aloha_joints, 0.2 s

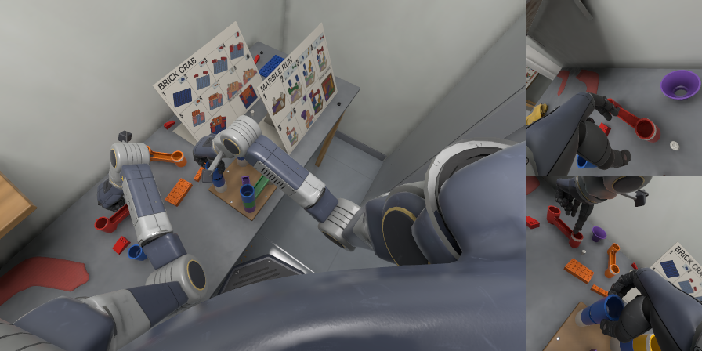R joints 8 18 -42 95 17 -72 -7, 455 22 180, 0 0 -100, 73 68 0, 36, tips 15 18 124, 24 70 126, 7 69 125, -10 42 57, -22 41 51. L joints -37 22 46 80 -52 -89 79, 463 298 122, 0 -1 -100, -1 -100 1, 60, tips 15 -9 125, 24 -84 126, 6 -84 125, -10 -40 66, -21 -39 59. Torso joints 684. Base. Camera 94 -20 785, 42 -14 -90, -31 -95 0
[-0.649, 0.388, 0.805, 1.400, -0.907, -1.559, 1.384, 0.63, 0.015, -0.009, 0.125, 0.024, -0.084, 0.126, 0.006, -0.084, 0.125, -0.010, -0.040, 0.066, -0.021, -0.039, 0.059, 0.140, 0.321, -0.728, 1.655, 0.297, -1.251, -0.121, 0.38, 0.015, 0.018, 0.124, 0.024, 0.070, 0.126, 0.007, 0.069, 0.125, -0.010, 0.042, 0.057, -0.022, 0.041, 0.051, 0.684, 0.000, 0.000, 0.000]

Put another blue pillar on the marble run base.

[-0.558, 0.543, 0.812, 1.192, -1.031, -1.600, 1.589, 0.63, 0.015, -0.009, 0.125, 0.024, -0.085, 0.125, 0.006, -0.084, 0.125, -0.010, -0.040, 0.066, -0.021, -0.039, 0.058, 0.144, 0.327, -0.724, 1.640, 0.303, -1.240, -0.133, 0.22, 0.016, 0.030, 0.122, 0.023, 0.064, 0.124, 0.006, 0.063, 0.123, -0.010, 0.042, 0.057, -0.021, 0.042, 0.051, 0.684, 0.000, 0.000, 0.000]
